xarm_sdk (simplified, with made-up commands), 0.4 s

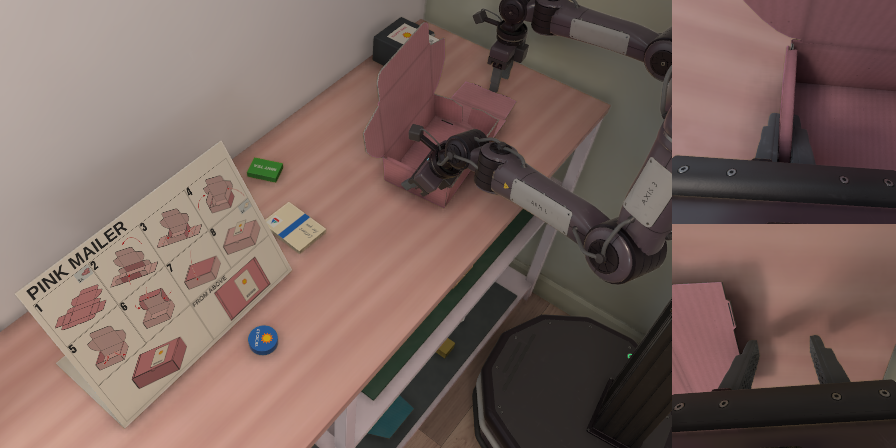R 510 -311 35, 0 1 -100, 0 -100 -1, 54. L 524 112 32, 56 -8 -82, 0 -100 9, 9. Base. Camera 108 1020 1076, 36 -53 -77, -83 -56 0
right.set_servo_cartesian([510.2, -311.2, 34.8, -179.4, 0.2, -0.3])
right.set_gripper_position(416)
left.set_servo_cartesian([524.3, 112.5, 31.8, 173.5, -34.1, 3.8])
left.set_gripper_position(67)
base.move(0.0, 0.0, 0.0)

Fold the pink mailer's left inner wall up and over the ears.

right.set_servo_cartesian([509.2, -308.4, 34.5, -179.8, -0.1, -0.3])
left.set_servo_cartesian([523.8, 112.3, 30.2, 173.2, -33.5, 3.8])
left.set_gripper_position(50)
base.move(0.0, 0.2, 0.0)
